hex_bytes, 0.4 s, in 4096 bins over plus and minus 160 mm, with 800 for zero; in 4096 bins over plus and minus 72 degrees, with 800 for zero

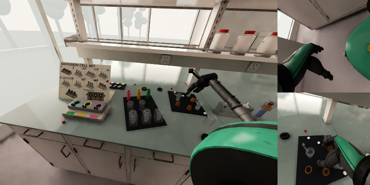R 408 374 615, -28 93 23, 66 2 75, 56, tips 15 12 124, 23 82 125, 6 82 125, -10 40 66, -22 39 59. L -314 924 -182, -7 98 -20, 47 -14 -87, 96, tips 15 12 123, 21 -106 124, 4 -106 125, -13 -107 122, -28 -104 102. Base. Head -32 28. Camera 1343, 3 54 84, 100 -5 0

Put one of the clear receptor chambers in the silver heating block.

8077F97FF8008008006AE800800800800800800800800800800800800800800800800800800800800800000800800800800800800800800800800800800800800800989A0C769800800
